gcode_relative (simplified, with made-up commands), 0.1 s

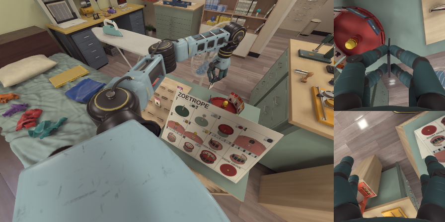R 418 -216 355, 0 0 -100, 0 100 0, 112, tips 19 -66 131, 19 66 131, -19 66 131, -19 -66 131. L 585 363 221, -1 0 -100, -11 99 0, 0, tips 18 6 131, 19 -8 131, -19 -7 131, -19 7 130. Base. Head 59 54. Camera 93 62 623, 30 50 -81, 85 -52 0

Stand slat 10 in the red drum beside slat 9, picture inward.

T2 G91 G1 X0.3 Y-0.1 Z-19.7
